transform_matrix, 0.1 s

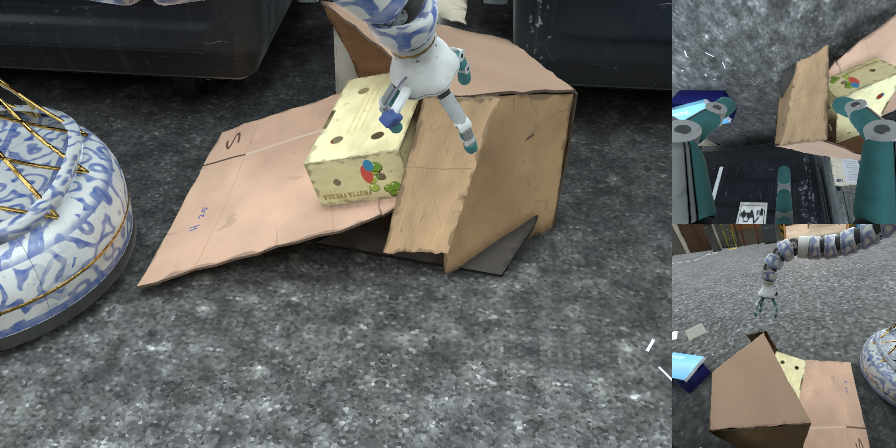R 835 -271 439, 33 34 -88, -42 89 19, 119, tips 0 -68 146, 59 34 146, -58 34 147. Camera 655 -1268 1034, 2 79 -62, 100 -5 -3
matrix: -0.847 -0.417 0.329 0.835 -0.307 0.890 0.339 -0.271 -0.434 0.186 -0.882 0.439; gripper: 0.119; thumb: 0.000 -0.068 0.146; index: 0.059 0.034 0.146; middle: -0.058 0.034 0.147

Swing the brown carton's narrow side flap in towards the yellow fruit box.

done
